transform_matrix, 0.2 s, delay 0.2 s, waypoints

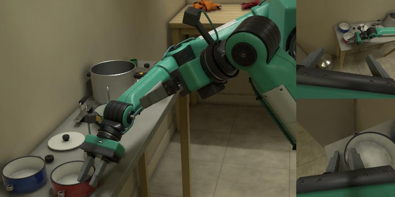R 665 315 48, 34 72 -61, 91 -42 1, 30. L 414 510 387, 72 -42 -56, -53 -85 -4, 110. Base. Camera 327 1273 704, 15 -91 -39, -99 -13 -7
right matrix: 0.248 0.908 0.336 0.665 0.552 -0.418 0.722 0.315 0.796 0.006 -0.605 0.048; gripper: 0.030
left matrix: 0.457 -0.525 0.718 0.414 -0.321 -0.850 -0.418 0.510 0.829 -0.039 -0.557 0.387; gripper: 0.110
base: 0.000 0.000 0.000

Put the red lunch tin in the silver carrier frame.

right matrix: 0.245 0.910 0.334 0.665 0.555 -0.414 0.722 0.314 0.795 0.009 -0.606 0.046
left matrix: 0.456 -0.526 0.718 0.414 -0.322 -0.850 -0.417 0.510 0.830 -0.041 -0.557 0.386
